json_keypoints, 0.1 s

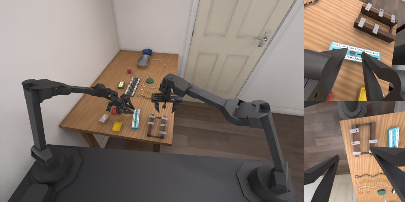R 351 -32 189, -1 -1 -100, -4 100 -1, 66. L 434 176 76, 4 -65 -76, -100 -6 0, 30. Camera -126 6 730, 71 5 -70, 8 -100 0
{"right": {"points": [351.6, -30.5, 308.8, 352.6, -74.7, 189.3, 349.2, 11.3, 188.4]}, "left": {"points": [429.2, 253.5, 167.0, 408.6, 174.1, 75.8, 458.5, 177.1, 75.7]}}

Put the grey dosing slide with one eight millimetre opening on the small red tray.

{"left": {"points": [429.5, 252.5, 164.1, 408.9, 173.2, 72.9, 458.9, 176.2, 72.7]}}
